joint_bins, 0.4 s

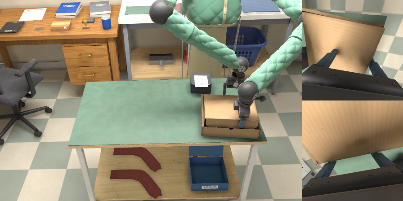R joints 95 14 -127 106 -96 54 98, 638 59 50, 0 0 -100, -10 -99 0, 108. L joints 86 18 -109 70 -76 80 -46, 866 36 98, -27 3 -96, 96 -10 -27, 92. Torso joints 785. Base. Camera 2058 -354 1165, -78 -3 -62, -1 100 -4

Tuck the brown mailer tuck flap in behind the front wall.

128 128 128 128 128 128 128 250 129 131 127 136 119 116 134 213 128 128 128 128
